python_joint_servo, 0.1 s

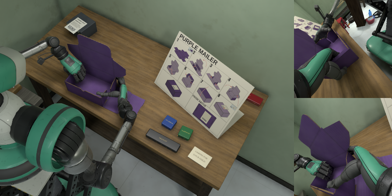R joints 1 11 -7 78 112 -42 -24, 479 -69 871, 12 99 -11, 99 -11 5, 96, tips 31 -21 118, 20 114 119, 4 115 121, -12 115 117, -27 108 99. L joints 39 26 -44 70 79 -78 -81, 468 112 824, 1 1 -100, 20 98 1, 9, tips 16 -38 120, 20 -60 123, 4 -62 121, -12 -66 121, -28 -68 109. Torso joints 347. Base. Camera -241 -602 2103, 50 22 -84, 41 -91 0
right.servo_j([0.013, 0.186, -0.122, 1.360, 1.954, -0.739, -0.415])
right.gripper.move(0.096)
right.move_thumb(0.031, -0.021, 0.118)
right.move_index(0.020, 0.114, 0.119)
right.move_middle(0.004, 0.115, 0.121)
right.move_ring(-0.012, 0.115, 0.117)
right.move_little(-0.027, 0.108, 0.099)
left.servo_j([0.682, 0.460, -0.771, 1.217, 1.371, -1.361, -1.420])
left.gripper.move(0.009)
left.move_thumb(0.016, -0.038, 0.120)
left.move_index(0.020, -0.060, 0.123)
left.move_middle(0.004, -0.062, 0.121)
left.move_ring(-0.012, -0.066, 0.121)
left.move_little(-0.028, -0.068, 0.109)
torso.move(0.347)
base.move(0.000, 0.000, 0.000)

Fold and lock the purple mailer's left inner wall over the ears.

right.servo_j([0.021, 0.165, -0.107, 1.325, 1.972, -0.769, -0.478])
right.move_thumb(0.015, -0.020, 0.119)
right.move_index(0.021, 0.113, 0.120)
right.move_little(-0.028, 0.112, 0.097)
left.servo_j([0.684, 0.458, -0.772, 1.222, 1.372, -1.361, -1.414])
left.gripper.move(0.000)
left.move_thumb(0.019, -0.067, 0.106)
left.move_index(0.020, -0.042, 0.116)
left.move_middle(0.004, -0.057, 0.121)
left.move_ring(-0.013, -0.062, 0.121)
left.move_little(-0.028, -0.064, 0.109)
